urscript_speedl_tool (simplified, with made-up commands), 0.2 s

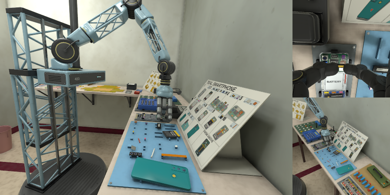R 118 277 792, 0 100 -7, -4 -7 -100, 9, tips 0 -18 158, 30 114 166, 0 14 161, -30 116 164. Camera 314, 1 22 97, 100 -6 0

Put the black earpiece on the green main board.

speedl(in_tool([0.038, -0.059, 0.026, 0.00, 0.00, 0.00]), a=5)
rq_move(247)
set_thumb([0.000, 0.000, 0.000])
set_index([0.000, 0.000, 0.000])
set_middle([0.000, 0.000, 0.000])
set_ring([0.000, 0.000, 0.000])
